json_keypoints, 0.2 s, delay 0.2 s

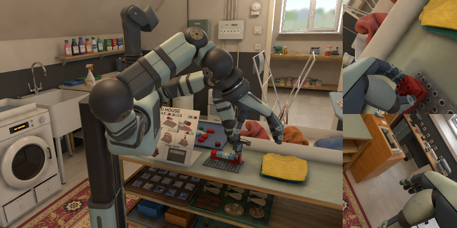R 435 -357 441, 0 0 -100, 100 0 0, 81, tips 13 -10 103, 18 89 104, 3 90 105, -11 90 102. L 491 317 47, 0 0 -100, -36 -93 0, 26, tips 13 -19 104, 20 -58 105, 5 -58 105, -8 -36 47. Base. Camera 311 -975 701, -12 94 -31, 99 12 -2
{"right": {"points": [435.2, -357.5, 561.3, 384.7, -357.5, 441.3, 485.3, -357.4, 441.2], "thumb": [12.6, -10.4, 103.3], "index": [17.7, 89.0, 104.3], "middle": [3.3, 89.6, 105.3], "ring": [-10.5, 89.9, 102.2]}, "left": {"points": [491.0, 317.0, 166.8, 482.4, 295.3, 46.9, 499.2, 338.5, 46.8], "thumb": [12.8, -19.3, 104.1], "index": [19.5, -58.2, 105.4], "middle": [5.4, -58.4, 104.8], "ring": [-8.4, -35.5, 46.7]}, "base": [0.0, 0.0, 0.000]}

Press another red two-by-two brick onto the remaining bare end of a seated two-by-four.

{"right": {"points": [435.1, -357.4, 561.3, 384.5, -357.5, 441.4, 485.1, -357.5, 441.2]}, "left": {"points": [490.3, 316.2, 154.9, 484.4, 301.5, 34.9, 495.7, 330.5, 34.8], "thumb": [16.8, -46.8, 94.6], "index": [18.5, -43.6, 100.4], "middle": [4.4, -45.4, 99.8], "ring": [-8.4, -36.5, 46.7]}, "base": [-0.1, 0.0, 0.000]}
